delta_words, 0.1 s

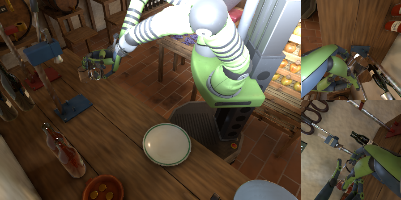R -272 584 756, -2 -4 -100, -100 -1 2, 66, tips 14 -4 145, 23 77 144, 6 78 144. L -279 578 747, -99 17 3, -16 -98 9, 70, tips 15 3 145, 23 -83 144, 6 -81 144. Camera 810, -1 74 68, 100 1 0

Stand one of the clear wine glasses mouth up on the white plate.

R down 4 tipaway 0 open 1t500499502i500501500m500501500 L down 4 away 1 tipaway 0 close 15t500486502i499514498m500508498
